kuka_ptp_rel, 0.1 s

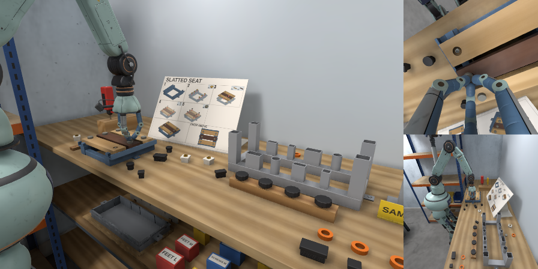R joints -2 26 125 -1 24 -32, 386 13 81, -1 0 -100, 83 56 -1, 6, tips 0 -10 146, 9 6 147, -10 6 147. Torso joints 307. Base. Camera -114 -726 354, 74 60 -30, 62 -78 -2

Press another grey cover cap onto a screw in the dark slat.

PTP_REL {A1 -0.06, A2 0.59, A3 -0.11, A4 -0.06, A5 -0.46, A6 0.12}
GRIP(7.0)
